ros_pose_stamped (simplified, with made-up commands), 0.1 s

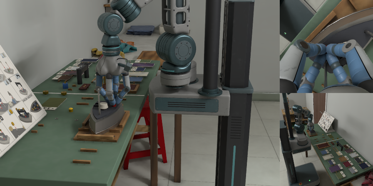R 272 296 84, 0 0 -100, 100 1 0, 5, tips 0 -12 156, 12 0 156, 0 11 156, -12 0 156. Base. Camera -13 1470 493, 15 -94 -31, -99 -15 -2
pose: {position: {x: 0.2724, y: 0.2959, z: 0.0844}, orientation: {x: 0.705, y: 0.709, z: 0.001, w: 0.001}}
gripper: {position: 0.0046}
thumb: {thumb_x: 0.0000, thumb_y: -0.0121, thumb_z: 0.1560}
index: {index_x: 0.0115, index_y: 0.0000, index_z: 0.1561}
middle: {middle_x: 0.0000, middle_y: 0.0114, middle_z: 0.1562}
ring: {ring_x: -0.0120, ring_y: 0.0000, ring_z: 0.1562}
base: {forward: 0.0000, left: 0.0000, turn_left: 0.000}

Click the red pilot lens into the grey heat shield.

pose: {position: {x: 0.2710, y: 0.2958, z: 0.0913}, orientation: {x: 0.705, y: 0.709, z: 0.001, w: 0.001}}
gripper: {position: 0.0000}
thumb: {thumb_x: 0.0000, thumb_y: -0.0101, thumb_z: 0.1560}
index: {index_x: 0.0086, index_y: 0.0000, index_z: 0.1551}
middle: {middle_x: 0.0000, middle_y: 0.0084, middle_z: 0.1552}
ring: {ring_x: -0.0090, ring_y: 0.0000, ring_z: 0.1552}
